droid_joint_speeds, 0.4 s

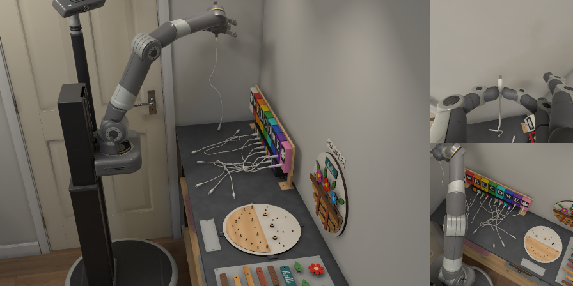R joints 2 21 39 71 22 63 10, 597 474 1424, 15 87 -47, 99 -17 0, 4, tips 0 -16 159, 30 94 176, 0 11 161, -30 94 176. Torso joints 764. Base. Camera 215 -1890 2144, 13 85 -50, 99 -16 -1

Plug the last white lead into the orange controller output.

[0.22, -0.11, 0.12, 0.40, -0.04, 0.37, -0.58, 1.00, 0.000, 0.016, -0.012, 0.000, 0.000, 0.000, 0.000, -0.029, -0.025, 0.000, 0.000, 0.000, 0.000, 0.000, 0.000, 0.000]
